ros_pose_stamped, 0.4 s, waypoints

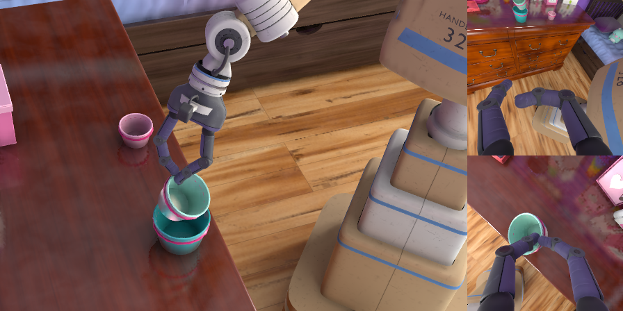R 650 -425 147, 48 -12 -87, -4 -99 11, 0, tips 0 -17 147, 0 -4 137. L 323 93 231, 19 -77 -60, -89 -39 22, 21, tips 0 -28 102, 0 -65 147. Camera 1360 -111 1023, -66 -20 -73, -39 92 10
right_pose: {position: {x: 0.6503, y: -0.4251, z: 0.1474}, orientation: {x: 0.967, y: -0.007, z: 0.249, w: 0.059}}
right_gripper: {position: 0.0000}
right_thumb: {thumb_x: 0.0000, thumb_y: -0.0168, thumb_z: 0.1472}
right_index: {index_x: 0.0000, index_y: -0.0040, index_z: 0.1371}
left_pose: {position: {x: 0.3231, y: 0.0932, z: 0.2310}, orientation: {x: 0.775, y: -0.449, z: 0.307, w: 0.322}}
left_gripper: {position: 0.0206}
left_thumb: {thumb_x: 0.0000, thumb_y: -0.0280, thumb_z: 0.1025}
left_index: {index_x: 0.0000, index_y: -0.0651, index_z: 0.1468}

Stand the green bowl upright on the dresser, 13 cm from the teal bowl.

right_pose: {position: {x: 0.6411, y: -0.4323, z: 0.1569}, orientation: {x: 0.967, y: -0.001, z: 0.249, w: 0.058}}
right_thumb: {thumb_x: 0.0000, thumb_y: -0.0074, thumb_z: 0.1436}
right_index: {index_x: 0.0000, index_y: -0.0137, index_z: 0.1305}
left_pose: {position: {x: 0.3230, y: 0.0930, z: 0.2310}, orientation: {x: 0.775, y: -0.449, z: 0.307, w: 0.322}}
left_gripper: {position: 0.0200}
left_thumb: {thumb_x: 0.0000, thumb_y: -0.0291, thumb_z: 0.1050}
left_index: {index_x: 0.0000, index_y: -0.0653, index_z: 0.1468}
